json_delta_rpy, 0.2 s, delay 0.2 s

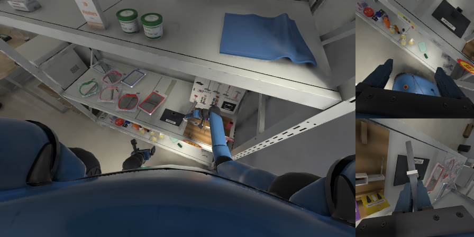R 547 -27 928, 19 67 -72, -23 74 63, 15. L 263 228 948, 53 4 -85, 20 -98 8, 94. Base. Camera 95 7 1709, 48 5 -88, 11 -99 0

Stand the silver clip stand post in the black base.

{"right": {"position": {"x": 21.7, "y": 33.1, "z": 14.4}, "rotation": {"roll": -4.0, "pitch": -12.5, "yaw": 13.6}, "grip": 0.00}}
